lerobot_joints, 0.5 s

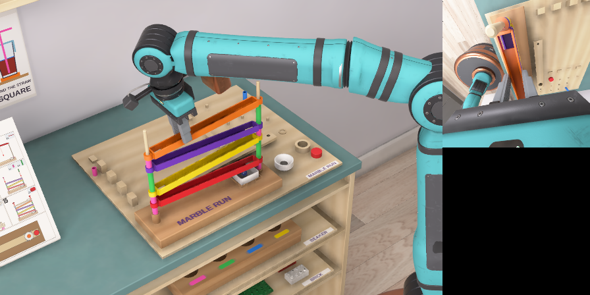R joints -38 1 89 -7 96 132, 540 339 249, -1 -17 -99, 100 -7 0, 25. Camera -530 1051 1209, 63 -48 -62, -63 -77 -4
{"j1.pos": -38.1, "j2.pos": 1.4, "j3.pos": 89.3, "j4.pos": -7.3, "j5.pos": 95.8, "j6.pos": 131.8, "grip.pos": 23}

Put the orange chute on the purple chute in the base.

{"j1.pos": -38.1, "j2.pos": 1.4, "j3.pos": 89.5, "j4.pos": -7.3, "j5.pos": 95.3, "j6.pos": 131.9, "grip.pos": 36}
